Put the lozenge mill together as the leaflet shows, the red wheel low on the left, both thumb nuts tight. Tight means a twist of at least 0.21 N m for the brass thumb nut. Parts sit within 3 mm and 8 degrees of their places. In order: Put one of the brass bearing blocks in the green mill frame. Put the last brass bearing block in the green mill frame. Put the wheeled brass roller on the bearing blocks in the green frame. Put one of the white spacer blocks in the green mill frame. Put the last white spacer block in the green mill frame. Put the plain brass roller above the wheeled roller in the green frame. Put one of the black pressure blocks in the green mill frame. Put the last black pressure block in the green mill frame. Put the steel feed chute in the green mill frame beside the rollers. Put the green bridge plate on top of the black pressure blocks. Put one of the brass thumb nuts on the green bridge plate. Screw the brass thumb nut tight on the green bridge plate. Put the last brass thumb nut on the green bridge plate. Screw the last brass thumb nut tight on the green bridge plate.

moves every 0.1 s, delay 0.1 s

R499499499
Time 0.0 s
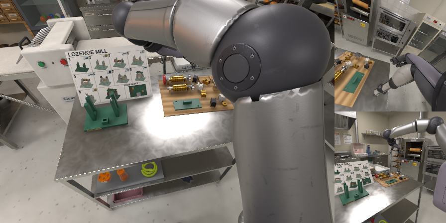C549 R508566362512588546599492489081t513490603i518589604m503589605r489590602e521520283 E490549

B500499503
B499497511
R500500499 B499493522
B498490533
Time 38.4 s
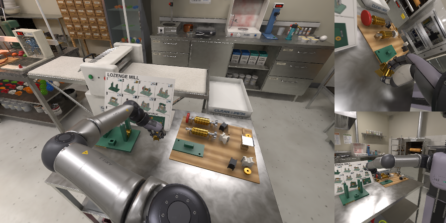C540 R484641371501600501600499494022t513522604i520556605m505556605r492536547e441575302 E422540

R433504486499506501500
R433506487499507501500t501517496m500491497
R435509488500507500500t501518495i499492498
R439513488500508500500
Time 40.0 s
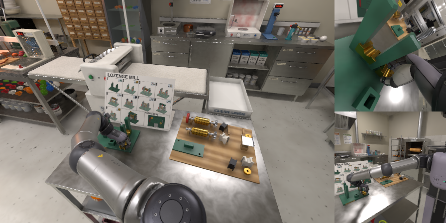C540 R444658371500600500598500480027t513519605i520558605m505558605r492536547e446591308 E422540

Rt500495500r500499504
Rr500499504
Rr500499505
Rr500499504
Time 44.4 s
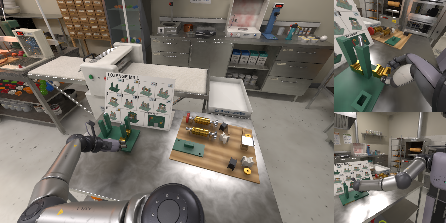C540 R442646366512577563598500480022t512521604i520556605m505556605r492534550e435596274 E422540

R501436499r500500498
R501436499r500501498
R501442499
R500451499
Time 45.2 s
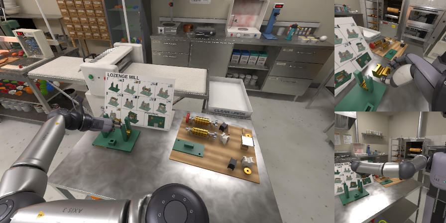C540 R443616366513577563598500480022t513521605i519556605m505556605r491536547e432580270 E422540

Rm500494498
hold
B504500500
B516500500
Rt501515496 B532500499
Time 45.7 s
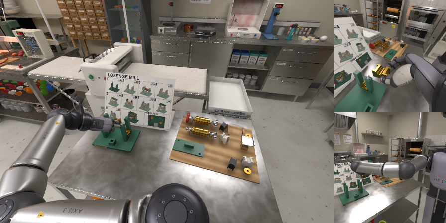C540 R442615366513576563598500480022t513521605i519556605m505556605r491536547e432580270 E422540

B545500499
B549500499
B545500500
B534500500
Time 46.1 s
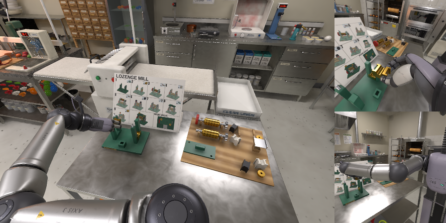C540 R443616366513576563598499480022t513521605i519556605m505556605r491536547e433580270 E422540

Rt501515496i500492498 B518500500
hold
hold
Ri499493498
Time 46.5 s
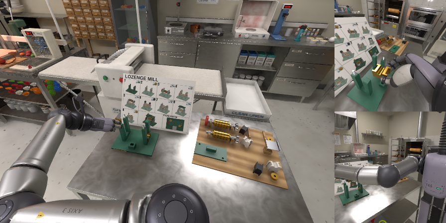C540 R444616366514576563598499480022t513521604i520556605m505556605r491536547e434580270 E422540

R498500499500500500500
hold
hold
hold
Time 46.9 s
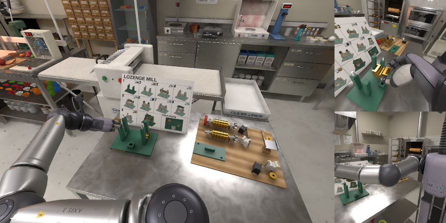C540 R443616366513577563598500480022t513521604i520556605m505556605r491536547e433580270 E422540

hold
R500498499
hold
hold
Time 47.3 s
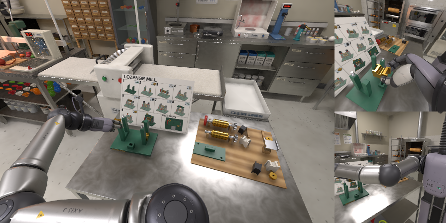C540 R442616366513577563598500480022t513521604i520556605m505556605r491536547e432580270 E422540

hold
R500496507503500499500
R500494518505500499500
R499495533507501498500
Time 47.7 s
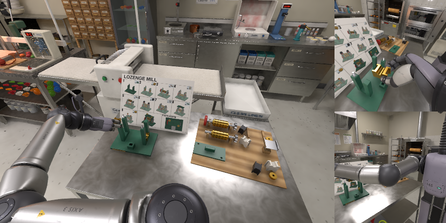C540 R442615368514576564598500480022t513521604i520556605m505556605r491536547e432580271 E422540

R498498543509501498500
R498505542509501498500
R499512533508500498500
R500518519
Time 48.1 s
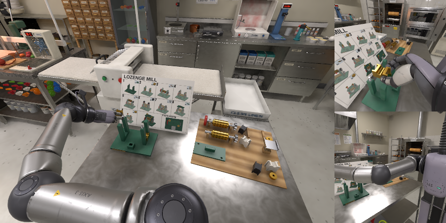C540 R442616381516569570598499478022t512521604i520556605m505556605r491536547e434583282 E422540

R500519508
R500514502
R501507499501500500500
R501501499
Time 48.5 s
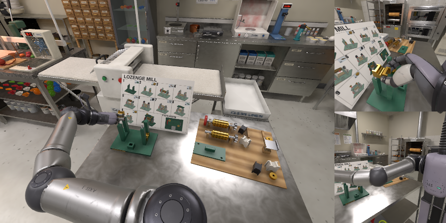C540 R441622385517567572598499479022t512521604i520556605m505556605r491536547e435588287 E422540

hold
hold
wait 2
Rt502514497i499492498m500494499
hold
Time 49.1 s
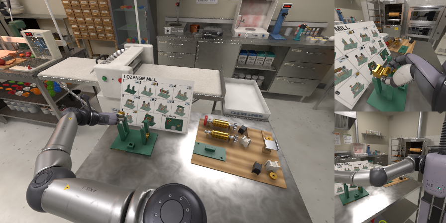C540 R441622385517567573598499479022t512521604i520556605m505556605r491536547e436588287 E422540

hold
Rt502513497i499493498m500495498
Rt502510497i499494498m500496498
Rt502509498i499495499m500497499
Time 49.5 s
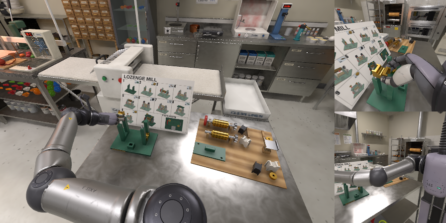C540 R441622385517567573598499479022t512521605i520556605m505556606r491536547e436588287 E422540

R500500498500501500500t502508498i499496499
R499502498500502501500t502512497i499494498m500496499r500500501
R499507498t502514496i499493498m500495498
R500512498t502515496i499492498m500494498
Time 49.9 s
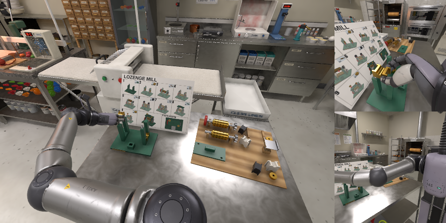C540 R441623385518567572597499477023t513521605i519556605m505556605r491536547e436588288 E422540

R500515498500501500500t502516496i499491498m500493498
R501515498t502517495i499490497r500500499
R501515499i499491497
R501515499t502516496
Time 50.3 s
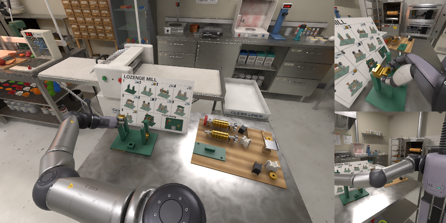C540 R441628385518567572597499476022t513521604i519556605m506556605r491536547e436590289 E422540

R501520499
R500527499t501515496i499492498m500494498
R500534498
R501538498t502514496i499493498e509523508
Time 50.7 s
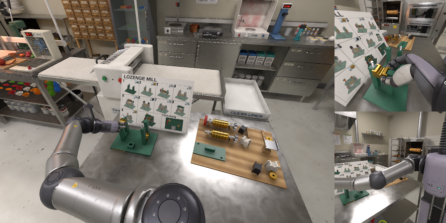C540 R441636385518567572597499476022t513521605i519556605m506556605r491536547e438594290 E422540

R501539499
R501537499t502513497m499495498
R501530498
R501522498t501511497i500494498
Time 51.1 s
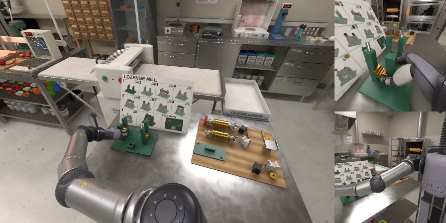C540 R441649385518567572597499476022t513521604i519556605m505556605r491536547e441601293 E422540

R501512498t500504499i500498499m500498499
Rt500499500i500501500m501501500
Rt500498500i500502500m501502500
Rt500497500i500503500m500503500
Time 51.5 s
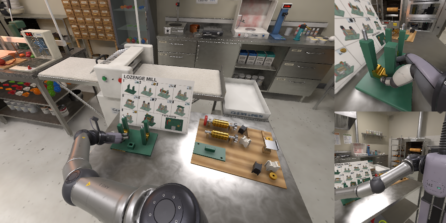C540 R441654385518567572597499476025t512519605i519557605m506557605r491536547e443604295 E422540

Rt501497500i500504500m500504500
Rt500495500i500506500m500506500r500499503
Rt500497500m500505500r500499504
Rr500500505
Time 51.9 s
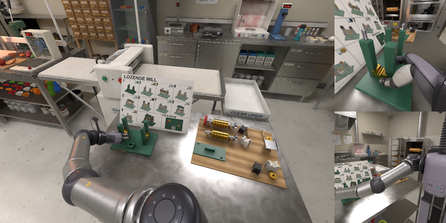C540 R441654385518567572597499476035t513515605i520562605m506562605r491535548e443604295 E422540

Rr501499505
Rr501499504
Rr500499503
hold
Rr500500501
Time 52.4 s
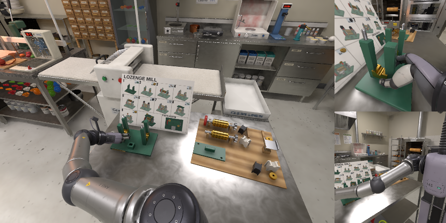C540 R441654385518567572597499476037t512514605i520564605m506564605r491534555e443604295 E422540

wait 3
Re503507500
Re505513500
Re507516500
R500499500e508516500
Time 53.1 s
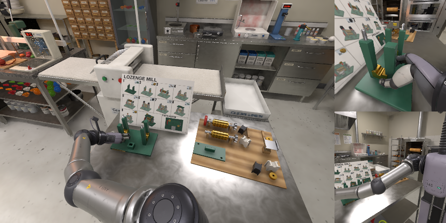C540 R441653385518567572597499476037t512514605i520564605m506564605r492534555e443605295 E422540

Re507512501
hold
R500499499
hold
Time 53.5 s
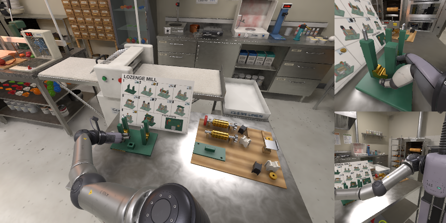C540 R441653385518567572597499476037t512514605i520564605m506564605r492534555e445610295 E422540

hold
R498492490
R496485480
R494477470
R494470466499499499500t500496500i500504500m499504500
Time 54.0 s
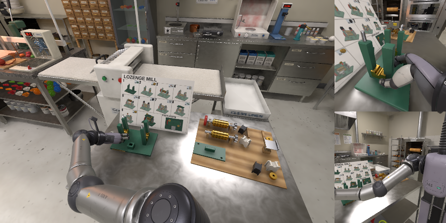C540 R440652382518567572597499476037t512514605i520564605m506564605r492534555e444610291 E422540

R499459470497496498500t500488500i500513500m499512500e486491459
R506449478494493496500t500487500i500513500m500512500e487487463
R517446488491489494500t500491500e489485469
R526449496489486492500
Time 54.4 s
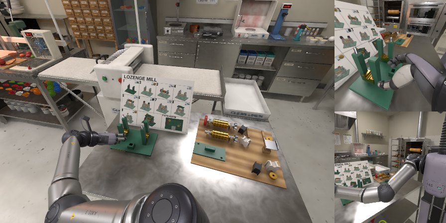C540 R439640373516569571598497480057t512505605i520575605m505574606r492534555e439607278 E422540

R536457502487483491500
R543464506486482491500
R551472509485483490500e495484497
R557477511485483490500e496485506
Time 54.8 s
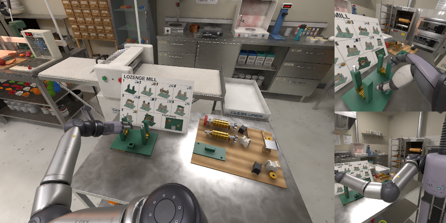C540 R449625373511577562599487500064t512501605i520578605m506577605r492534555e436601271 E422540

R563482513485483490500
R567486515486484491500
R569491516487484491500
R569495517487485491500e500472536
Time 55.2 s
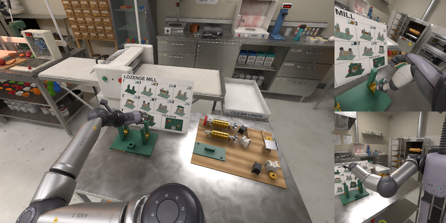C540 R469619377508586550595478522064t512501605i520578605m506577605r492534555e434595275 E422540

R569498518488485492500e504470543
R569501518488485493500e510465551
R569503518489486494500e516461555
R569505518490486494500e524461559
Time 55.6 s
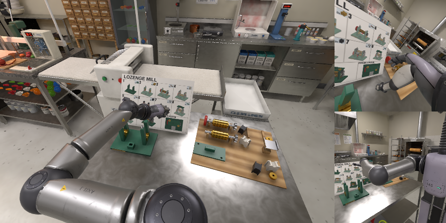C540 R492618383509592538587475541064t512501605i520578605m506577605r492534555e435584288 E422540

R569507518490486494500e532469561
R568509519491485495500e537483559
R568511519491485495500e543500558
R568512519492485496500e545512553
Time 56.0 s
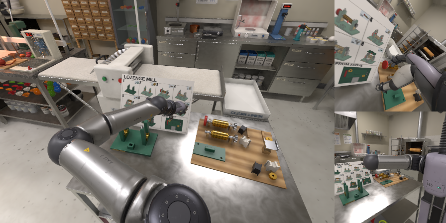C540 R515621389509596528578476558064t512501605i520578605m506577605r492534555e444574308 E422540

R568512519493484496500
R567513520494483497500
R566515520494482497500
R565517520495481497500
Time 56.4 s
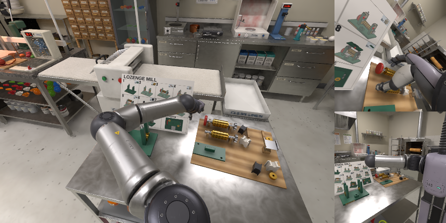C540 R538626396509598520566479572064t512501605i520578605m506577605r492534555e461578325 E422540

R563520519495479497500
R561522517496478497500
R553524515498478498500
R544524512500480499500
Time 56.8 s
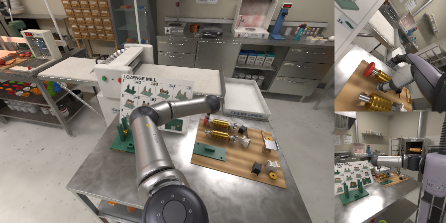C540 R559633402508598516547483587064t512501605i520578605m506577605r492534555e484582336 E422540

R528525508501485500500
R514524504
R503517502
hold
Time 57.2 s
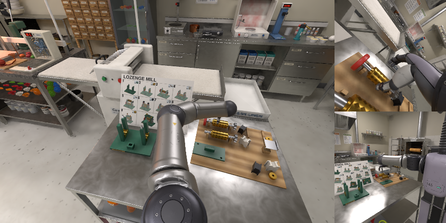C540 R571642405505599516530483594064t512501605i520578605m506577605r492534555e502583338 E422540

hold
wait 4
R498499499
hold
hold
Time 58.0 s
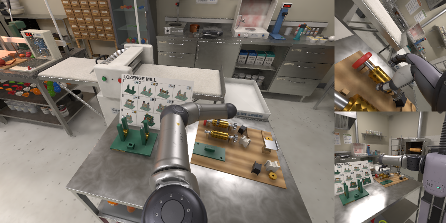C540 R571644406505598517529483594064t512501605i520578605m506577605r492534555e504583338 E422540

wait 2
Rt500497500i500504501m499502500r500499504
Rt500493500i499507500m499506500r499500521
Rt500490499i498509499m498510500r498522542
Rt500492499i498507499m499510500r498546542
